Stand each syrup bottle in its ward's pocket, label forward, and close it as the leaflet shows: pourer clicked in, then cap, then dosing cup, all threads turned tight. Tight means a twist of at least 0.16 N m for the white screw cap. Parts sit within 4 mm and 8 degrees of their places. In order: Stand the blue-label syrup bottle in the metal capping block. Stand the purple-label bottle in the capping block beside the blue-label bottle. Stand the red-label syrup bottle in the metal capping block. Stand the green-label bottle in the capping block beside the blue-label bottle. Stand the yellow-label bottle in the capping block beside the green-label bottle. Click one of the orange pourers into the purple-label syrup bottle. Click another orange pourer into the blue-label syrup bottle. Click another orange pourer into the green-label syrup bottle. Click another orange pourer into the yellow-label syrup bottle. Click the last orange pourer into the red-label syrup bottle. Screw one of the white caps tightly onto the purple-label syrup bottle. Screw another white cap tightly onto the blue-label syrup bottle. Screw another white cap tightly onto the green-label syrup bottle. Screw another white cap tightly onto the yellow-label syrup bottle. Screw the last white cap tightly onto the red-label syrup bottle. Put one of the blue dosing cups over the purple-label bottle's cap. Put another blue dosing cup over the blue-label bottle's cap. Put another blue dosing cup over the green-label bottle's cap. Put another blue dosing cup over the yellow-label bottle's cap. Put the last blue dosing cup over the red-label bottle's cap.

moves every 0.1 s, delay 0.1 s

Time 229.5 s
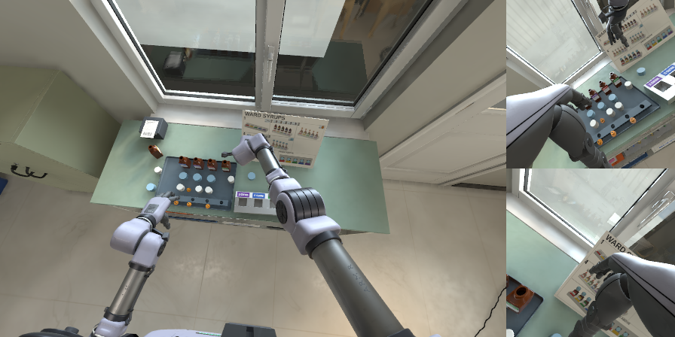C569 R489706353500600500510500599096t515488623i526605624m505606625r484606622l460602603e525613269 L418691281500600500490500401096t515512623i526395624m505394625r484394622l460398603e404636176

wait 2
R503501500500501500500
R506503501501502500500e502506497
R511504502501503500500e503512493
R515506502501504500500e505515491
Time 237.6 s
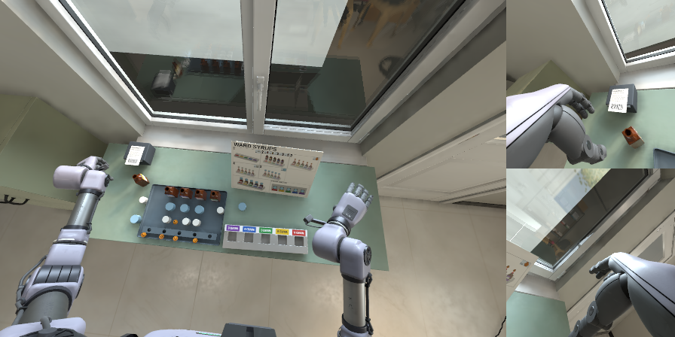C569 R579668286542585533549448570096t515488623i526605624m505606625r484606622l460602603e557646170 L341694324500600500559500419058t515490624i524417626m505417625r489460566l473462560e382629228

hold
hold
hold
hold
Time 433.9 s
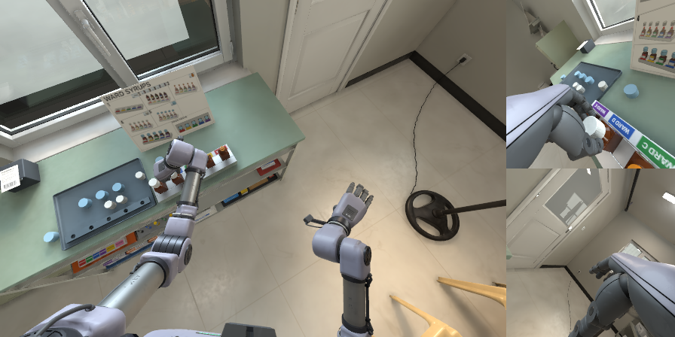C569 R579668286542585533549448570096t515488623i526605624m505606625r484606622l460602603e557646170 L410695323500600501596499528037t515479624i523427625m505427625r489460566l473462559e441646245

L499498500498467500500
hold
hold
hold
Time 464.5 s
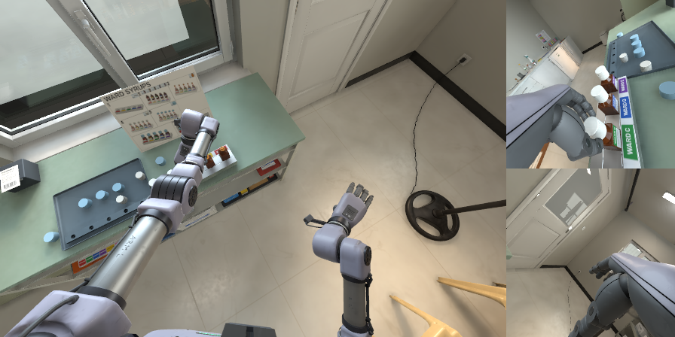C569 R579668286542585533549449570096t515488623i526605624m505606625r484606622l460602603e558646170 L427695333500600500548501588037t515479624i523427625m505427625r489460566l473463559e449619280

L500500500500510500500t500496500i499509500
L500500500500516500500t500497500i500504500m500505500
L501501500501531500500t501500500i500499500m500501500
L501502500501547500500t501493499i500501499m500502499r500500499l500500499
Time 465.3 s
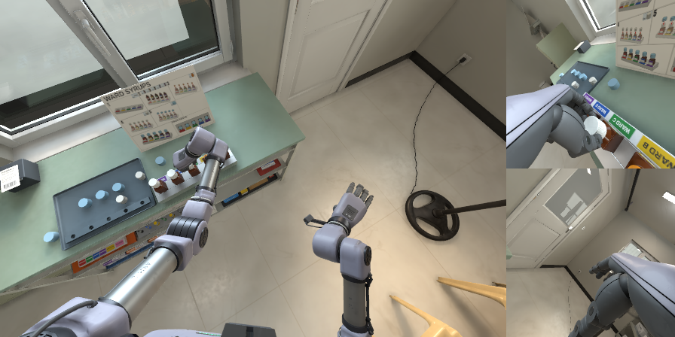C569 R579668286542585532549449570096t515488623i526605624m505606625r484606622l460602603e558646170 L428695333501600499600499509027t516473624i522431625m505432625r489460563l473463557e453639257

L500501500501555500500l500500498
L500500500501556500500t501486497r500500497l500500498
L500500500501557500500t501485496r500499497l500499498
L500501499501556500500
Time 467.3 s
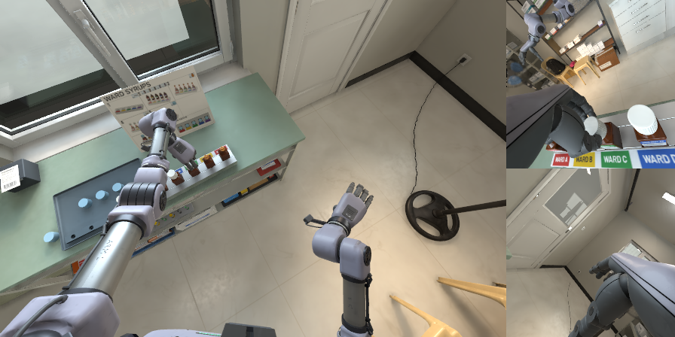C569 R579668286542585533549448570096t515488623i526605624m505606625r484606622l460602603e557646170 L427696333501600501424500565026t515473624i522432625m505433625r488458556l472461551e427623277

L501499499499509501500
L500500498
Lt500488497i500508498m500506498r500499500l500499500
Lt500490498i500506499m500504499
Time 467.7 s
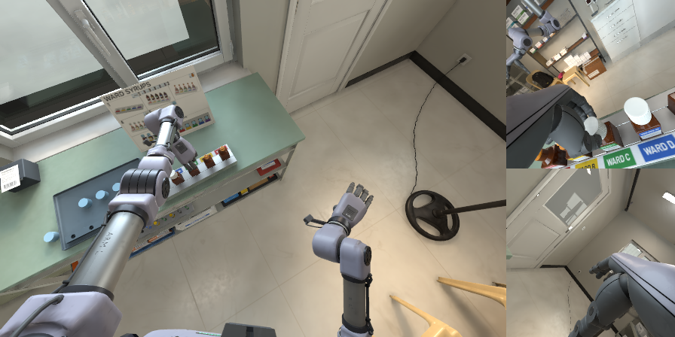C569 R579668286542585533549449570096t515488623i526605624m505606625r484606622l460602603e558646170 L427695332500600500434500575026t515473624i522432625m505433625r488458556l472461551e432615284

Lt500491498
L500500500500499500500t500495499i500503499m500502499
L500500500500497500500t500499500i500500499m500501500r500501500l500501500
L500500500500496500500t500501500i500499500m500499500
L500500500500496500500
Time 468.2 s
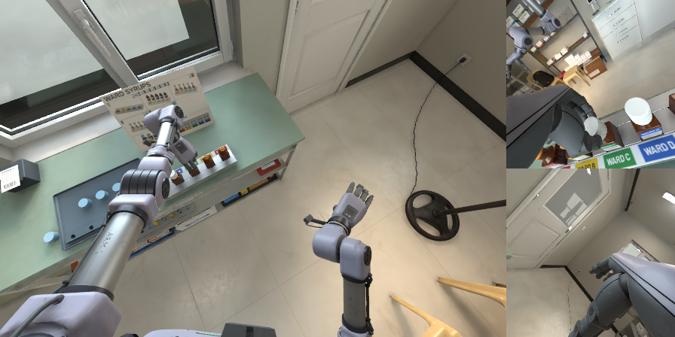C569 R579668286542585533549449570096t515488623i526605624m505606625r484606622l460602603e558646170 L427695333500600500432500573028t515475624i522431625m505432625r488457556l472460551e431616283

L500500500500488500500i500499500m500499499
L500500500500477500500t500501500i500499500m500498500
L499501499500464500500t500504500i500496500m500496500
L500501499500453500500
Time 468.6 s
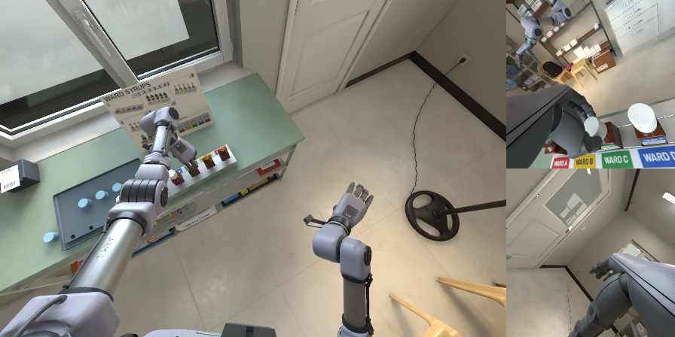C569 R579668286542585533549449570096t515488623i526605624m505606625r484606622l460602603e558646170 L427695333499600500420500560031t515476624i523429625m505431625r488458556l472461551e428623277

L500500498501448499500t500502500m500498500
L501500499501446499500m500499500r500501504l500501504
L501500499501445499500r500501505l500502505
L502500500501447499500t500501500i500501500r500501505l500502505
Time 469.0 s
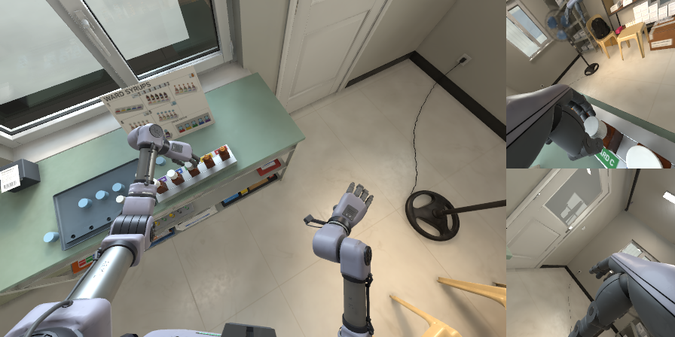C569 R579668286542585533549449570096t515488623i526605624m505606625r484606622l460602603e558646170 L427695332498600499400498491037t515479624i523426626m505427625r488458557l473461552e416638255

L501500500501446499500r500501506l500501505
L501501500501445499500r500501505
L501500500502446500500
L501500501502445501500r500500502
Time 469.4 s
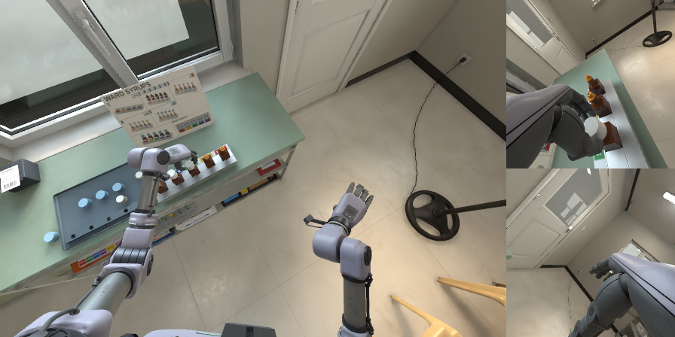C569 R579668286542585532549449570096t515488623i526605624m505606625r484606622l460602603e558646170 L427695332500600498436499423038t515480624i523427626m505427625r489460564l473463559e416646236

L501500501501445501500
L501500501501446501500
L501500501501446501500
L501500501500446501500
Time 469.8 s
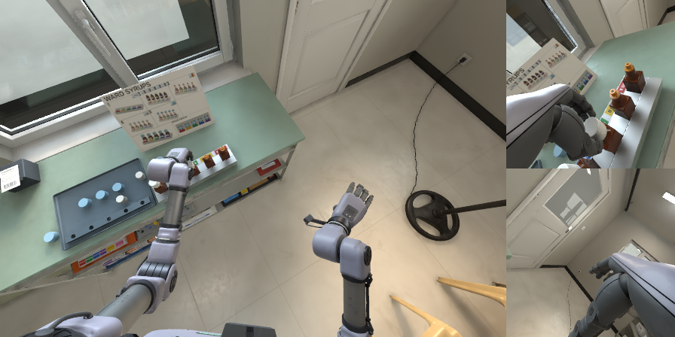C569 R579668286542585533549448570096t515488623i526605624m505606625r484606622l460602603e557646170 L427695332501600499510499401038t515480624i523427626m505427625r489460566l473463559e434651228

L501500502500445501500
L500500502500446502500
L500500501500446502500
L500499501499446502500
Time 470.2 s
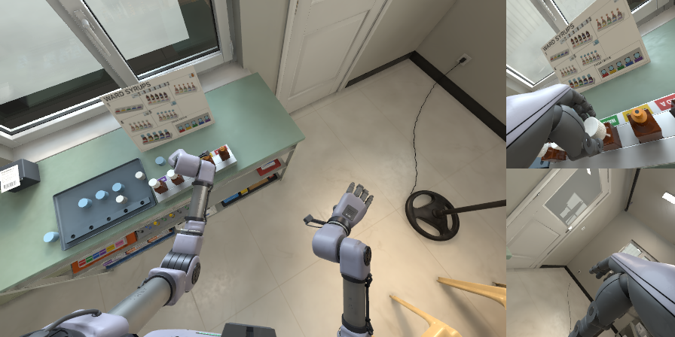C569 R579668286542585533549448570096t515488623i526605624m505606625r484606622l460602603e557646170 L428696333501600500578499437038t515480624i523427626m505427625r489460566l473463559e448649235

L500499502499446501500
L500499502499446501500
L500499501499447501500
L499499500499445501500
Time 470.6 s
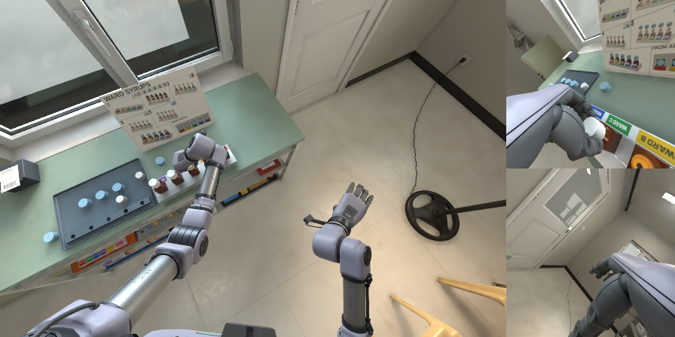C569 R579667286542585533549448570096t515488623i526605624m505606625r484606622l460602603e557646170 L428696333501600501599499511038t515480624i523427626m505427625r489460566l473463559e453641254

L498498500499445500500
L499498500499445500500
L499498499499459500500
L500498499499481500500
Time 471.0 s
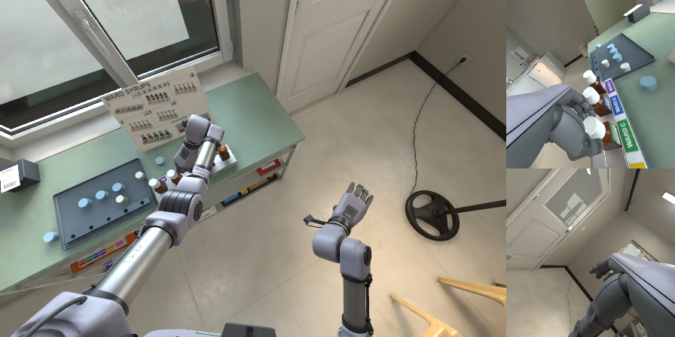C569 R579668286542585533549448570096t515488623i526605624m505606625r484606622l460602603e558646170 L427696333500600501561499579038t515480624i523427626m505427625r489460566l473463559e450625276

hold
L501500499499500499500
L500499501
hold
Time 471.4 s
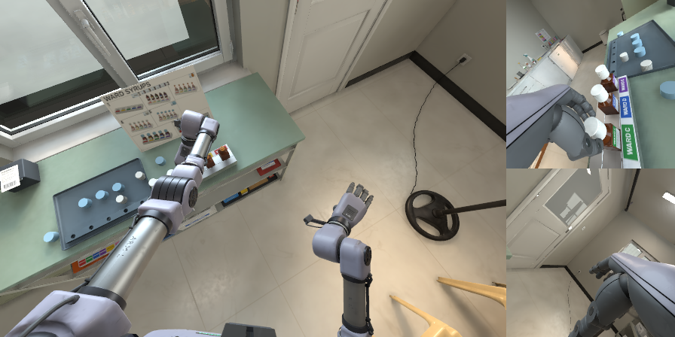C569 R579668286542585533549449570096t515488623i526605624m505606625r484606622l460602603e558646170 L427696333500600500547500588038t515480624i523427626m505427625r489460566l473463559e449620280

Li500501500m500501500
L500500500500502500500t500496500i500505500m500504500
L500500500500504500500t500493500i499506500m500508500
L501500500500508500500t500490500i499506500m500505500
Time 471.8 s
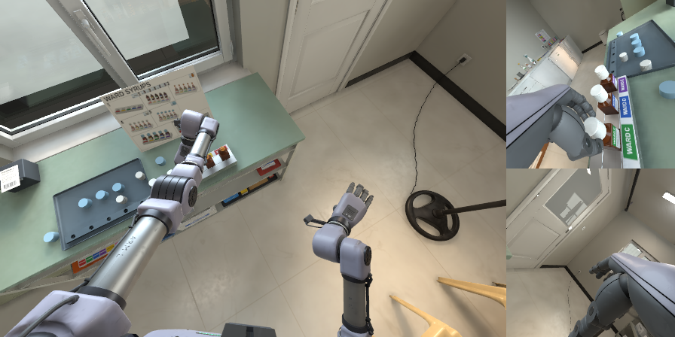C569 R579668286542585533549449570096t515488623i526605624m505606625r484606622l460602603e558646170 L427695333500600500548500588036t515479624i523428626m505428625r489460566l473463559e449619280

L501500500500512500500t500496500i499506500
L501501500500525500500t501496499i500504499m500503498
L500502500500541500500t501488497i499508498m500507497r500500497l500499498
L501502499500551500500t502480494i499510497m500510496l500500497
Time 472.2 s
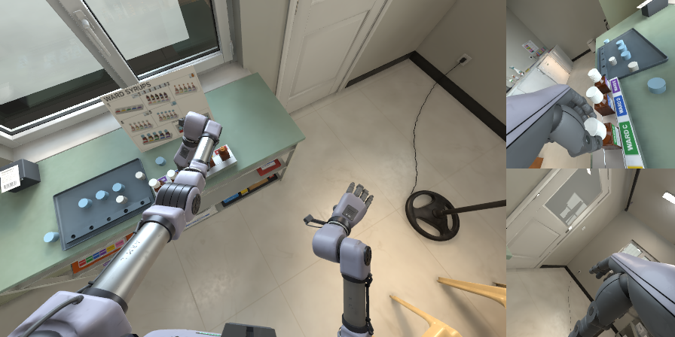C569 R579668286542585533549449570096t515488623i526605624m505606625r484606622l460602603e558646170 L427695333500600500566500575029t515476625i522432626m505432626r489460566l473463559e450626274

L501501500500554500500t501479494i499510497r500500497
L501501500501555501500t501478494i499512497m500511497r500500497l500500498
L501501499501555501500l500500498
L501501498501555500500r500500497l500500498
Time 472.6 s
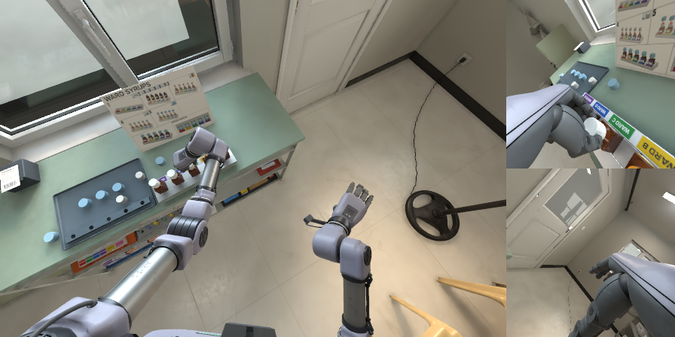C569 R579668286542585532549449570096t515488623i526605624m505606625r484606622l460602603e558646170 L428695333500600499600500509026t515474624i522433626m505433625r489460562l473463556e453641254

L501501499501555500500r500500497l500500498
L500501499501556500500
L500501499500556500500r500499497l500499498
L500501499500555499500
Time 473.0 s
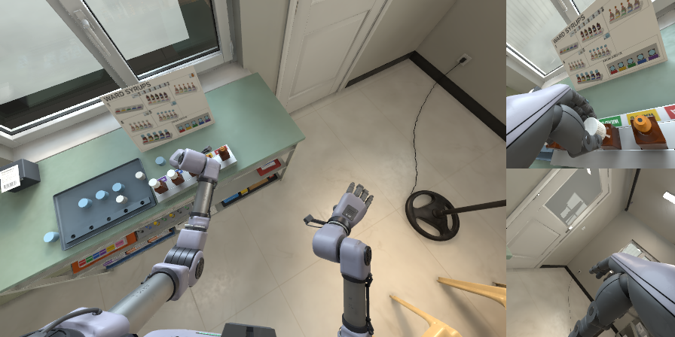C569 R579668286542585532549449570096t515488623i526605624m505606625r484606622l460602603e558646170 L428695333500600499575500434026t515474624i522433626m505433626r489460559l473462554e448649235

L500501499501554499500
L500501499501555499500r500499499l500499499
L500501500500555499500
L500501500500554499500
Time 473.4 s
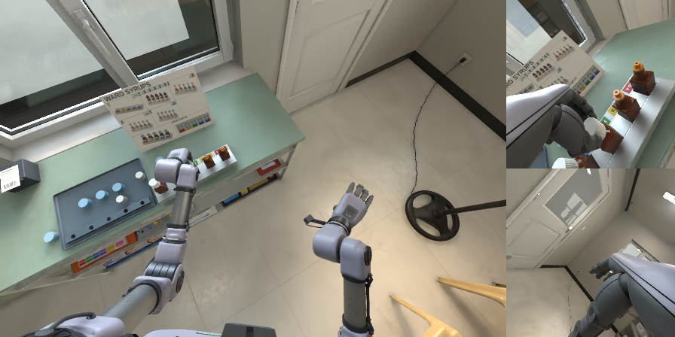C569 R579668286542585533549449570096t515488623i526605624m505606625r484606622l460602603e558646170 L428696332499600499504499400026t515474624i522433626m505433626r488458557l473461552e433651228

L499500500500555499500m500511496r500499499l500499499
L499500500500550498500
L499500500500542498500
L499500500500535498500
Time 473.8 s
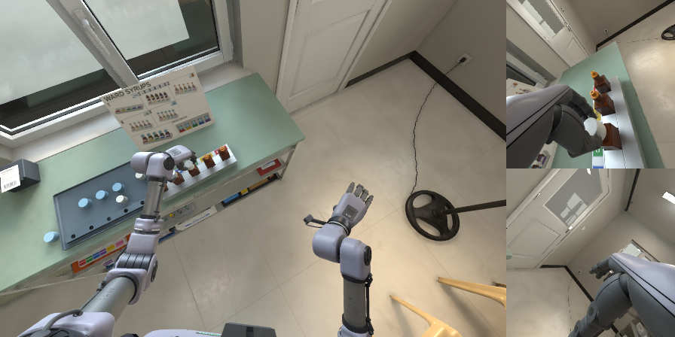C569 R579668286542585533549449570096t515488623i526605624m505606625r484606622l460602603e558646170 L428696332498600500434499425026t515474624i522434626m505433626r488457556l472460551e417646235

L500500500499534499500
L500500501499533499500
L500500502499533499500
L499500501499533499500
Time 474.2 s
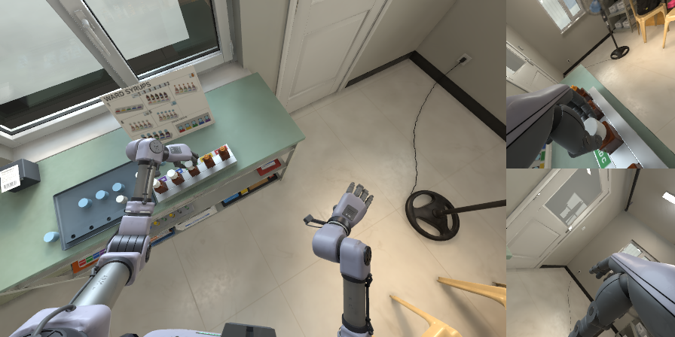C569 R579668286542585533549448570096t515488623i526605624m505606625r484606622l460602603e558646170 L428696332499600500406499466026t515474624i522434626m505433626r488457555l472460551e414641247

L500500501500532500500
L500500501500533500500
L500500501499534500500t498478493m500510496
L500500501499533500500
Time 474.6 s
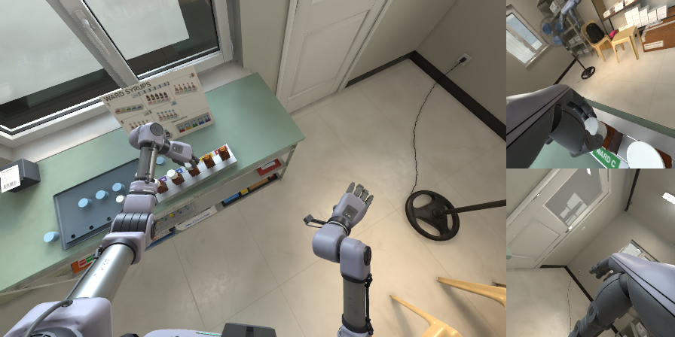C569 R579668286542585533549448570096t515488623i526605624m505606625r484606622l460602603e557646170 L427696332500600501401500514026t518475625i522433626m505434625r488457555l472460551e419634262

L500500500499534500500
L500500500499528500500
L500500500500489500500t494480494i499513496
hold
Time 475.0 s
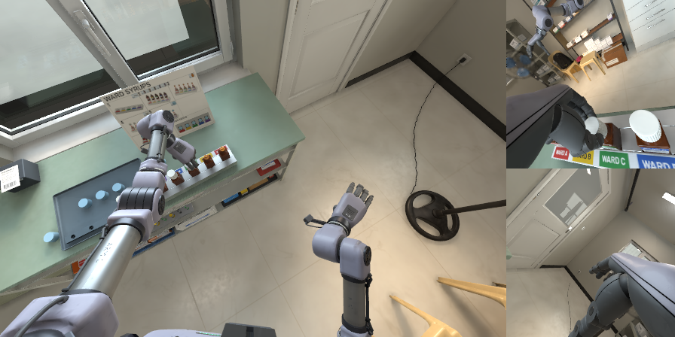C569 R579668286542585533549448570096t515488623i526605624m505606625r484606622l460602603e557646170 L427696333500600500417500555025t519473624i522432626m505435625r488457555l472460551e427624276

hold
hold
hold
L500500499t499484496i499509498m500507498
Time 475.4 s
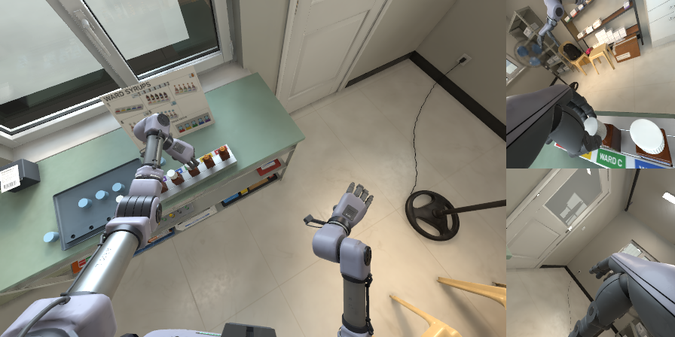C569 R579667286542585533549448570096t515488623i526605624m505606625r484606622l460602603e558646170 L427696332500600501408500538026t514474624i522433626m505434625r488457555l472460551e423629270

L500499500t500495499i500503499m500503499
Lt500501500i500499500m500499500
L500498500
Lt499500500i500499500m500499500
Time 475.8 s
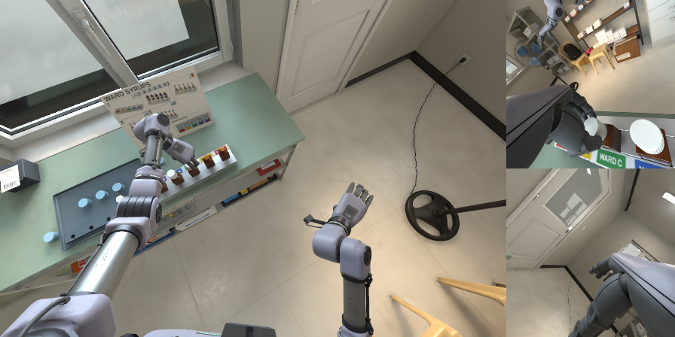C569 R579668286542585533549449570096t515488623i526605624m505606625r484606622l460602603e558646170 L427696332500600500408500538028t515475625i522432626m505433626r488457555l472460551e423629270

Lt499500500m500499500
Lt500502500i500497500m500497500
Lt500506499i501494499m500493499r500501503l500501502
Lt501508500i501492500m500492500r500503506l501502505
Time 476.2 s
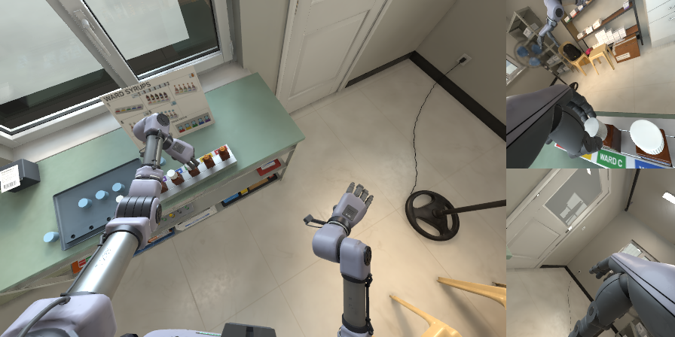C569 R579668286542585533549449570096t515488623i526605624m505606625r484606622l460602603e558646170 L427695332500600500408500539033t514477625i523430626m505430626r488457555l472460551e423629269

Lt501501500i500498500m500497500r500502507l501502506
L500494501500496500500t501500500i500499500r500502506l500501505
L500485501500489500500t500502500i500498500m500498500r500500505l500500504
L496476498500479500500t500503500
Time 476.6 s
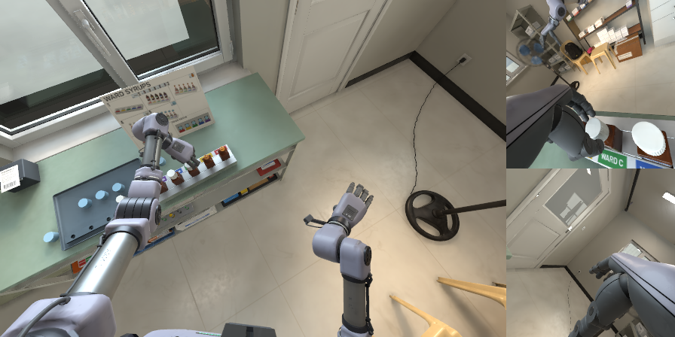C569 R579668286542585533549449570096t515488623i526605624m505606625r484606622l460602603e558646170 L427693333500600501406500535041t515481624i523425625m505425625r489460563l473462557e422630269

L492470495500469500500r500500502
L482476490500462500500
L471487485500457499500
L462497480500455499500
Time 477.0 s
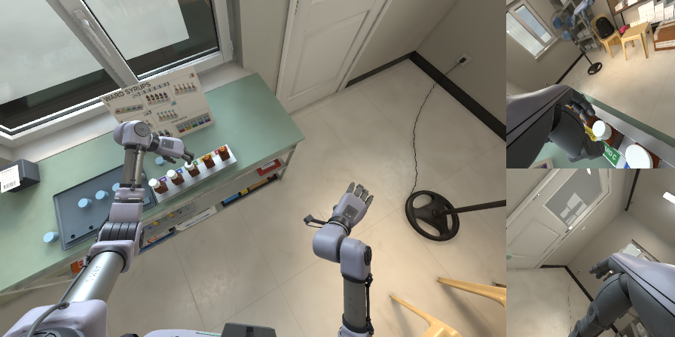C569 R579668286542585533549449570096t515488623i526605624m505606625r484606622l460602603e558646170 L422683330498600501401498489047t515484624i523422626m505422625r489460566l473462559e410636254

L457503478500454499500
L457505478501455499500
L457506478501454499500
L457506478501454499500
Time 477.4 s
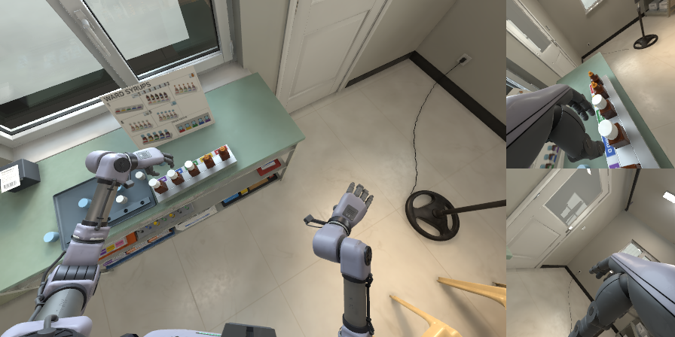C569 R579668286542585533549449570096t515488623i526605624m505606625r484606622l460602603e558646170 L404684321499600499429499429047t515484624i523422626m505422625r489460566l473462559e388634228

L457506479501455500500
L457505479501456500500
L457505479501455500500
L455506478501454501500
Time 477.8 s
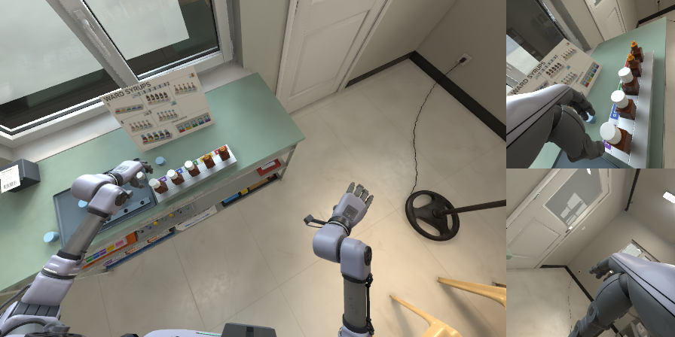C569 R579668286542585533549449570096t515488623i526605624m505606625r484606622l460602603e558646170 L386686312500600499488499401047t515484624i523422626m505422625r489460566l473462559e376625210

L456507479500455501500
L455507478500454501500
L455506478500454501500
L455506478500454501500
